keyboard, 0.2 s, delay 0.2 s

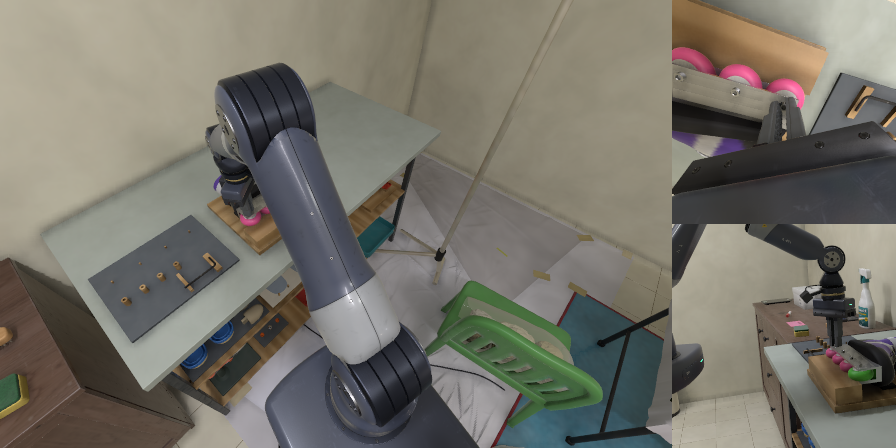R -228 620 553, 0 100 0, -16 0 -99, 9. Base. Camera 720, 1 78 63, 100 -1 0

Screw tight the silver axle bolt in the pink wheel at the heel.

> s1 e7 x9
